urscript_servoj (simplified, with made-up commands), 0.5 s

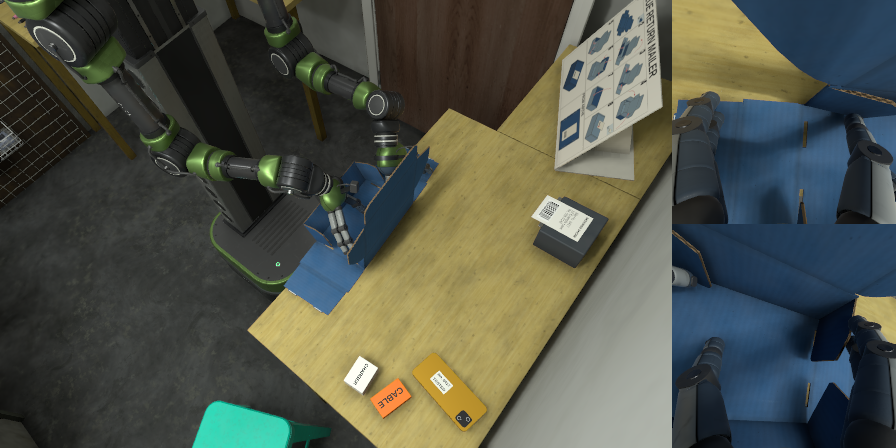R joints -19 1 101 23 -74 68, 574 -51 867, 67 -8 -74, 32 -87 38, 126, tips 0 -75 145, 12 74 147, -12 74 147. L joints -3 3 95 40 -67 79, 601 140 846, 53 4 -85, 7 -100 0, 126, tips 0 76 145, 12 -74 147, -12 -73 147. Torso joints 659. Base. Camera 1025 -441 1913, -42 30 -86, 75 64 -14
right: servoj([-0.3331, 0.0187, 1.7544, 0.3935, -1.2859, 1.1847])
right: rq_move(0)
right: set_thumb([0.000, -0.075, 0.145])
right: set_index([0.012, 0.074, 0.147])
right: set_middle([-0.012, 0.074, 0.147])
left: servoj([-0.0466, 0.0454, 1.6574, 0.6938, -1.1723, 1.3846])
left: rq_move(0)
left: set_thumb([0.000, 0.076, 0.145])
left: set_index([0.012, -0.074, 0.147])
left: set_middle([-0.012, -0.073, 0.147])
set_torso([0.659])
set_base([0.000, 0.000, 0.0000])

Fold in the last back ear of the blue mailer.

right: servoj([-0.3420, 0.0225, 1.7310, 0.3738, -1.2851, 1.1850])
right: set_thumb([0.000, -0.082, 0.142])
right: set_index([0.012, 0.068, 0.149])
right: set_middle([-0.012, 0.074, 0.146])
left: servoj([-0.0720, -0.0153, 1.7606, 0.6695, -1.1863, 1.4384])
left: set_middle([-0.012, -0.074, 0.147])
set_base([0.000, 0.000, -0.0001])
